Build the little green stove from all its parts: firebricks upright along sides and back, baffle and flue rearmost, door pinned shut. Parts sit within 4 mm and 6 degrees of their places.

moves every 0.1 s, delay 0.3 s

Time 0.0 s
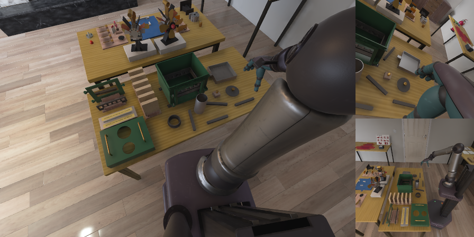C562 R580626364500600500485500599096t515488623i521606624m504606625r487607622l472604602e543528278

R500500499
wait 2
Re502495503
Re504491505
Re506487507
Re508485508
R500501499e509483509
Re511481511
Re512479512
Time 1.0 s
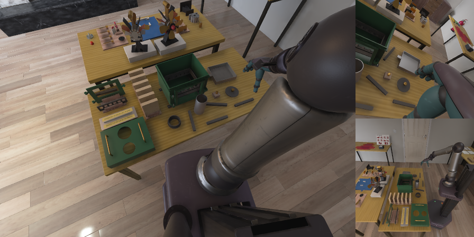C562 R580628364500600500485500599096t515488623i521606624m504606625r487607622l472604602e544529279

Re514478513
Re515477514
Re516477514
Re517477514
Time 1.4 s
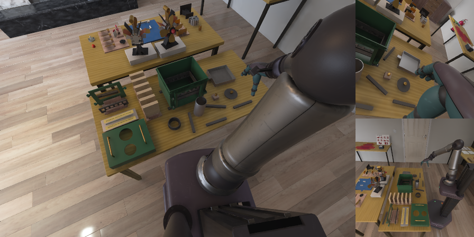C562 R580636364500600500485500599096t515488623i521606624m504606625r487607622l472604602e548529283

Re518478514
Re519479514
Re520480514
Re521481513
